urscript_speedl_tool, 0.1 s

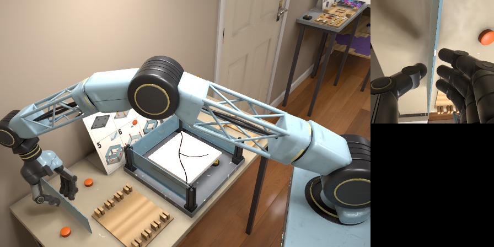R -412 822 654, 26 96 -8, 62 -10 78, 15, tips 0 -21 176, 30 18 178, 0 18 178, -30 18 178. Base. Camera 897, 0 62 78, 100 0 0

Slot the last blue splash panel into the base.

speedl(in_tool([-0.001, -0.003, -0.002, 0.00, 0.00, 0.00]), a=5)
rq_move(231)
set_thumb([0.000, 0.015, 0.000])
set_index([0.000, -0.014, 0.000])
set_middle([0.000, 0.000, 0.000])
set_ring([0.000, -0.012, -0.001])
set_base([0.000, 0.000, 0.00])
